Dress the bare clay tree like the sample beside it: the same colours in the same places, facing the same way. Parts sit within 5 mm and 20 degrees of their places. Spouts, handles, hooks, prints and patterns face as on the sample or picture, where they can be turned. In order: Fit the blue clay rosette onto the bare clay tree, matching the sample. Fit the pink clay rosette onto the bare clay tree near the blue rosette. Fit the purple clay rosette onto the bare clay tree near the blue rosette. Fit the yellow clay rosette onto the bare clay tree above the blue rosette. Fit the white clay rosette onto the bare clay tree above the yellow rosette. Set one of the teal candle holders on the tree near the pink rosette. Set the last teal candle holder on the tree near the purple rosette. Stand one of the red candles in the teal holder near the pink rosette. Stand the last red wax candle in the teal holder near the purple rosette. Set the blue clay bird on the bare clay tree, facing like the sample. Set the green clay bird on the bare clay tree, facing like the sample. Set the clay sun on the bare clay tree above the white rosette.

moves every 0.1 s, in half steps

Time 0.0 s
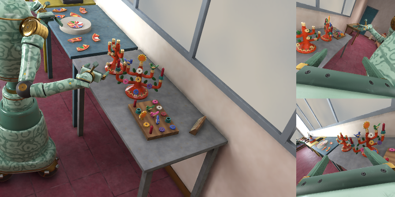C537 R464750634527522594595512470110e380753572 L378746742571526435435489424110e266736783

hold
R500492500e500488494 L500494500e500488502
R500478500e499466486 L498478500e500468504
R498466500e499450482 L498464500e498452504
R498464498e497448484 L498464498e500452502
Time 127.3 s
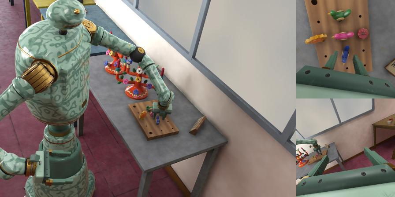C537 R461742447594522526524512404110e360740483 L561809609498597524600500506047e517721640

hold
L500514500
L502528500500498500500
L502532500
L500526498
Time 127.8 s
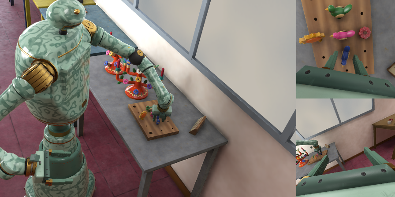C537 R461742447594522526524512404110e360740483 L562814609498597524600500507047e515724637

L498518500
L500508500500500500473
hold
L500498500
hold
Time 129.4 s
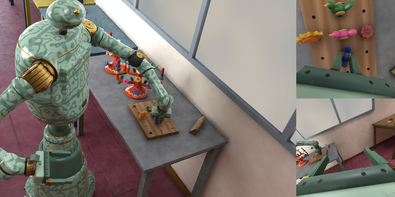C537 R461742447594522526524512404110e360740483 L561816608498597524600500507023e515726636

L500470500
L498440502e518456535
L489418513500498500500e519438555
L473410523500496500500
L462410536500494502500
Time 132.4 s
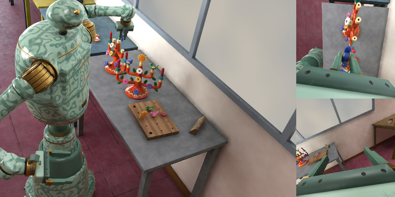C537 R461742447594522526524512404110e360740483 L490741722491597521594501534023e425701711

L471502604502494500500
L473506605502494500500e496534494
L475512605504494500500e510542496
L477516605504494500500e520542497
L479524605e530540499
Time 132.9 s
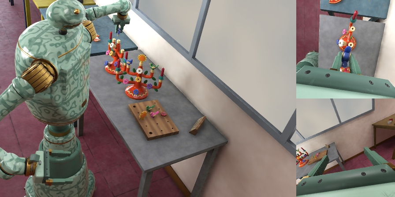C537 R461742447594522526524512404110e360740483 L483744750490597521592501540023e425710709

L483530601504496500500e538540498
L487540595504494500500
L488552587504492500500
L491558565504494500500
L494556538502496500500
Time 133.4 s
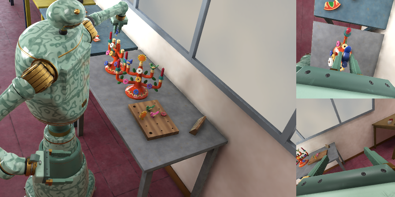C537 R461742447594522526524512404110e360740483 L479758772489597521589501545023e435717709

L497534516e510514496
hold
L500500500502500500500
hold
L498500502
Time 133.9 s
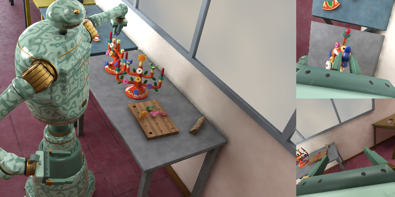C537 R461742447594522526524512404110e360740483 L479761773489597522589500545023e436719709

L490506506
L485510511
L485512511
L488512509
L494514504
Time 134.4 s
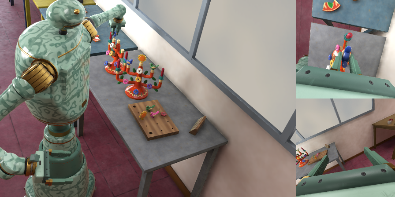C537 R461742447594522526524512404110e360740483 L476764775489597522589500545023e436719708

L498514500
L500516500
L500518500
L500520498
L500518498
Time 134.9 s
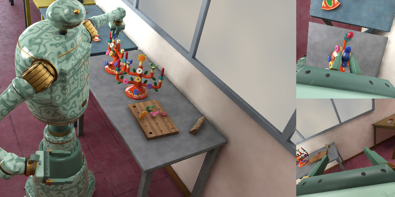C537 R461742447594522526524512404110e360740483 L476769775489597522589500545023e435721708

hold
hold
L500500500500498500524
L500498500
hold
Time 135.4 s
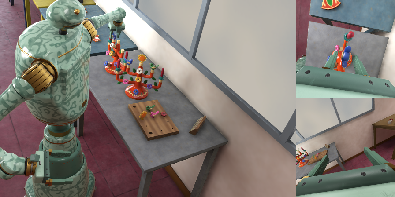C537 R461742447594522526524512404110e360740483 L476769775489597522589500546047e435721708

hold
hold
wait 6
L502470496500496498500
L503440486498490496500e496488504
L506428456498482494500e482494501
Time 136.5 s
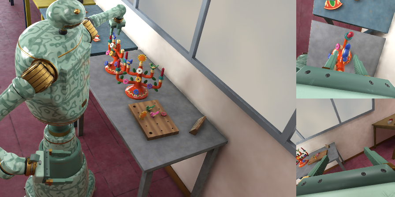C537 R461742447594522526524512404110e360740483 L476761773490597521586498551047e435720708

L508432427498476492500
L512444409496476492500
L513458401496476492500
L517468395496474492500e456466500
L521476391494476492500e464466500
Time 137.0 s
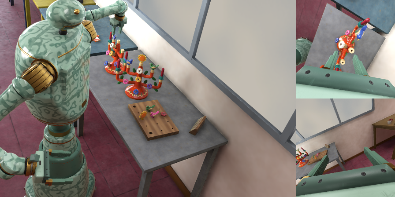C537 R461742447594522526524512404110e360740483 L481748747493598518572492569047e423714707

L523482391494476492500e472462501
L525488389494476492500e482462503
L527494389494476492500e492464504
L529498390494476492500e502470506
L533504392494478492500e510478507
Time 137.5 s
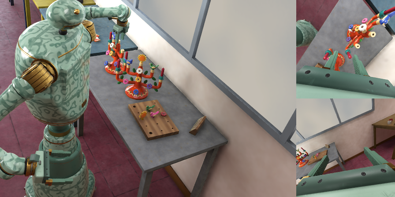C537 R461742447594522526524512404110e360740483 L488745718497599514555490583047e418705708

L537508394494478490500e525478511
Re500508500 L539514394496476490500e537482512
L543516394496476492500e549486514
L545520398494476492500e563486513
L547528402494476492500e573488512
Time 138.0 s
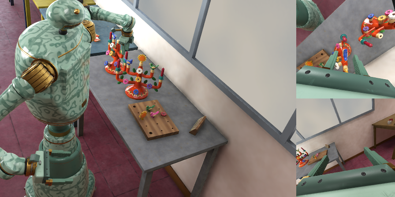C537 R461742447594522526524512404110e360740483 L500750690503599511534489593047e430700712

L549532403496476490500e584488506
L553534405496476490500e590488504
L556540409496476490500e600490495
L558544415496476490500
L558548419496476490500
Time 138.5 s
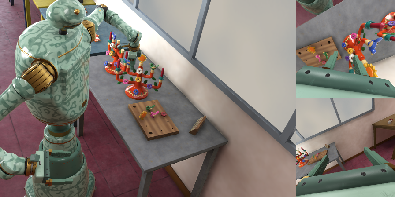C537 R461742447594522526524512404110e360740483 L516761666509599509511490599047e457697712

L560554423496478490500
L562558427496478490500
L563562433494476490500
L563568439494476490500
L561572443496476490500
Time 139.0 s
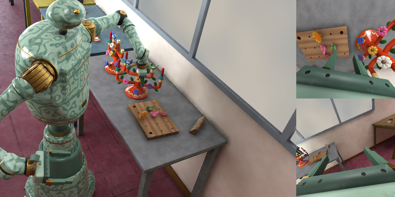C537 R461742447594522526524512404110e360740483 L533778648514599508489493599047e485697701

L562578449496478490500e579518438
L560582453496478490500e569526437
L556586461496476490500
L547590470496478490500
L533584480498480490500
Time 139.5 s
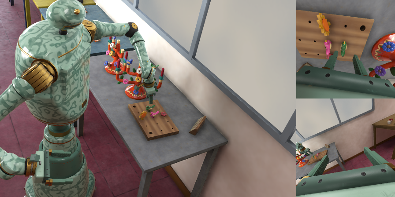C537 R461742447594522526524512404110e360740483 L548801638520598509468498595047e503706684

L519570489498484492500
L510542496498492494500
hold
hold
hold
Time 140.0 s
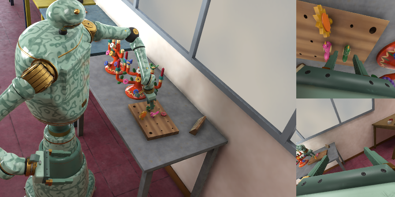C537 R461742447594522526524512404110e360740483 L549809637522597509462500593047e505712679

L500514502500498500500
L502528504
L502530504
L502524502
L500516500
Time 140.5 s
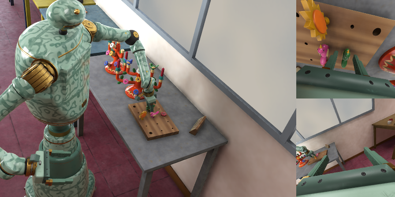C537 R461742447594522526524512404110e360740483 L550815637522597510461500592047e506715677

L500508500500500500473
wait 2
L498498500
hold
L500498502500500500496
hold
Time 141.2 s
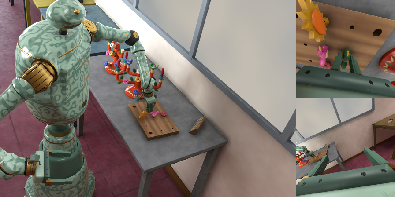C537 R461742447594522526524512404110e360740483 L550816637522597510461500592023e506716677

L500494500
L500470500
L498442500500502500500e497466520
L490420504500510500500e488454535
L479408511500520500500e473448551
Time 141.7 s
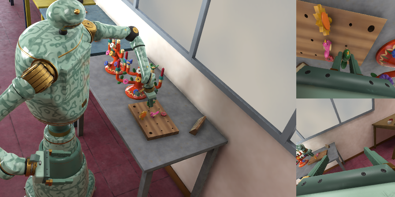C537 R461742447594522526524512404110e360740483 L549804638523597509465500594023e504709682

L467406520498524500500e459450560
L457410528498526502500
L452414534500526502500
L448418539500526500500
L446422543498528500500
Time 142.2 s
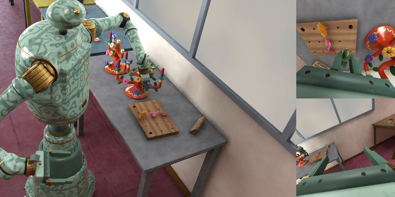C537 R461742447594522526524512404110e360740483 L537780645525597502488501599023e487698700

L444424547498528502500
L445428553500528502500
L445432557500528500500
L445436563500528500500
L445440569500528502500
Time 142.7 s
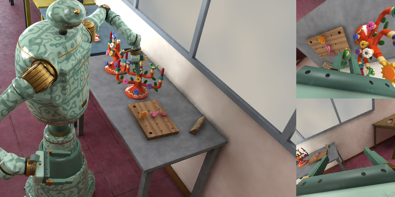C537 R461742447594522526524512404110e360740483 L522760660525597495515502599023e456696712

L450446573500528502500e386516510
L452450576500530500500e394520499
L454454580500530500500e404518493
L456460588500530500500e415514488
L459468592500530502500e429510487
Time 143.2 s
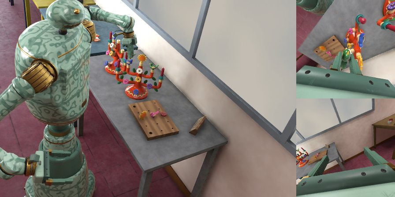C537 R461742447594522526524512404110e360740483 L508747681522597488542502591023e428701711

L463474596502530502500e447508489
L469480600502530500500e465508490
L473486601502530500500e476514491
L475496603502530500500e494510496
L477508607502530500500e504508500
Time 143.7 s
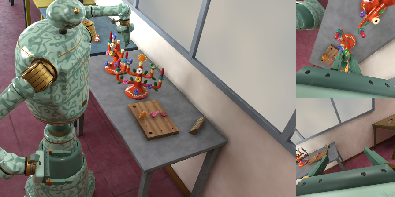C537 R461741447594522526524512404110e360740483 L499742708518597483566501575023e419704709

L483520605502530500500e514520501
L487528601502530500500e526518505
L491544595504530500500e532522504
L494558584504530500500e538526504
L497564558502526500500e534532500
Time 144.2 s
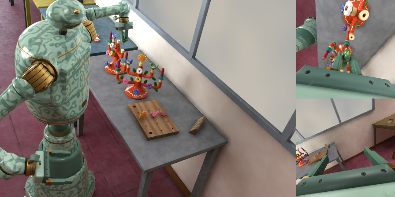C537 R461742447594522526524512404110e360740483 L495753733513597479584501554023e426710710

L498560534502520500500e524532497
L499536516504512500500
hold
hold
L500500500
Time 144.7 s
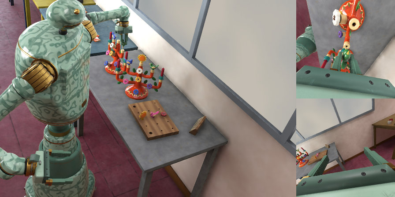C537 R461742447594522526524512404110e360740483 L495761738511597479589500545023e429714709

L500502500
L502508498
L502514496502502500500
L502516498
L500516500
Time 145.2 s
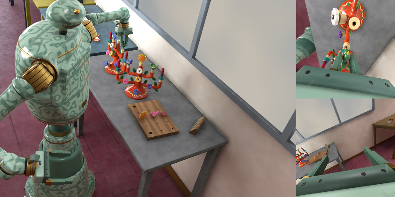C537 R461742447594522526524512404110e360740483 L496764737511597480590499544023e429715709

L500516500
L500518500
L500518498
L500518498
hold
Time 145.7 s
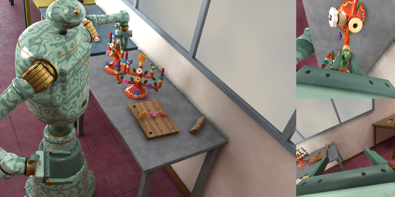C537 R461742447594522526524512404110e360740483 L495769738511597480590499544023e429717708

L500502500
hold
hold
L500500500500500502524
hold
hold
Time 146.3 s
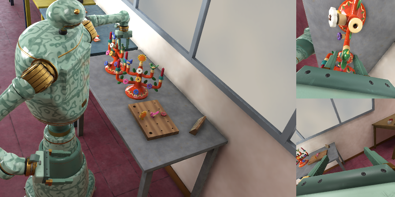C537 R461742447594522526524512404110e360740483 L495769737510597480590500544047e430717708

hold
hold
L500498500
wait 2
L500470496502504500500
L502440490504508498500e492482504
L506426468506516498500e490478504
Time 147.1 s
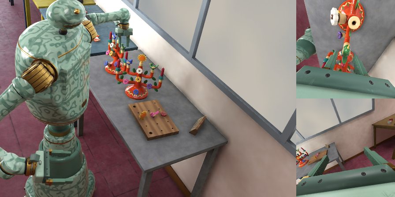C537 R461742447594522526524512404110e360740483 L496762737510598481591499542047e429715709

L511424445510524498500e486472505
L516432425510526498500e488472505
L520444413510526496500e496478504
L523458407510528496500e502482504
L525468403510528498496e510484505
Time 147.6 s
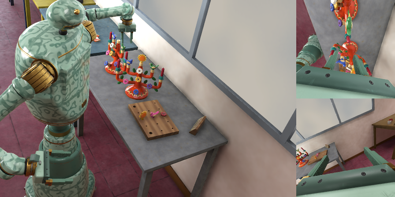C537 R461742447594522526524512404110e360740483 L501746717510599489598492518047e426708710

L527478399510526498500e522484507
L529488396510526498496e532486508
L531496396510528498500e541488510
L531504398508526498500e556488507
L531512400508526498500
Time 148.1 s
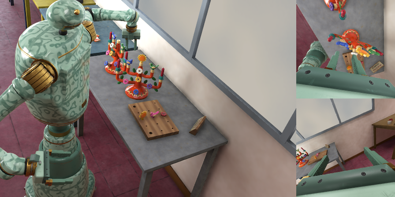C537 R461742447594522526524512404110e360740483 L509743689510599498599490493039e436704712

L533518400510526496500
L533526400510526498500
L533532402510526498497
L533538404508524498500
L534544408508524498500
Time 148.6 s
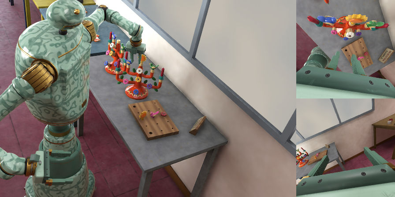C537 R461742447594522526524512404110e360740483 L519751663513599505594490469036e461697711

L534548410510526498500
L534552414510524498500
L534558416508524498500e609484441
L534562418508524498500
L534566422510524496500
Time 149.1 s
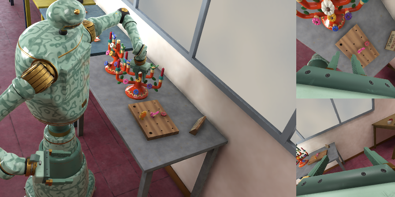C537 R461742447594522526524512404110e360740483 L528766639516598511585493447036e491692697

L532570426510522496500
L531574430508522498500
L529580434508524498500
L527584443508524498500
L526586451508522498500
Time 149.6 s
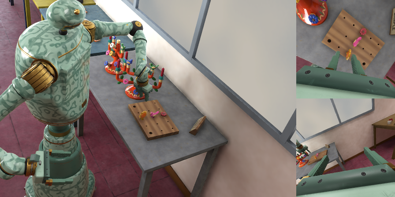C537 R461742447594522526524512404110e360740483 L537787621520597517571497430036e511701675

L518582465508520498500
L511570479506516498500
L504540492504510498500
hold
L500500500
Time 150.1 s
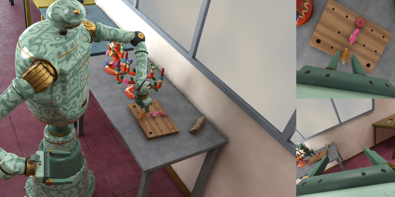C537 R461742447594522526524512404110e360740483 L539801616523595519562501422036e514709665

hold
L500504500
L500524498e502510490
L498546496e501522482
L498552496
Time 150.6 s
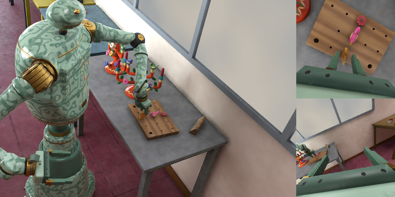C537 R461742447594522526524512404110e360740483 L539806615523595519563500422036e514712662

L496546498
L498530500
L500516500498498498474
L500504500
L500498502500500500500
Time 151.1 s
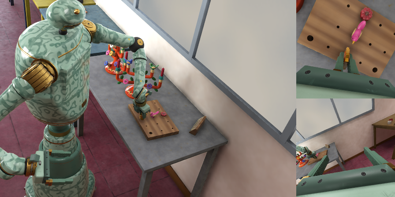C537 R461742447594522526524512404110e360740483 L539814615523595519563500423012e514717660

L500496500500500500497
hold
L500498500500500500497
L500500502500500500497
L500500500500500500497
L500498500500500500506
L500498500
